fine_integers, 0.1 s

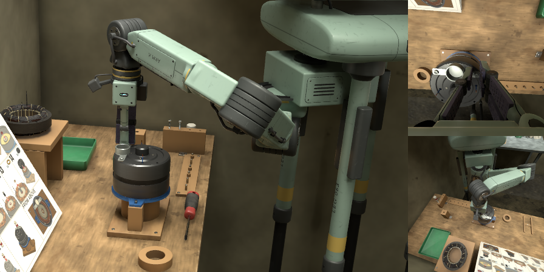R 586 -59 183, 0 0 -100, -35 -94 0, 14. Base. Camera 953 1372 768, -34 -87 -36, -94 34 6
58624,-5894,18260,30892,-5587,76,1379,0,0,0

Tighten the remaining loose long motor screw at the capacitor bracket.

58584,-5873,18116,30914,-5686,23,1406,-10,3,-1
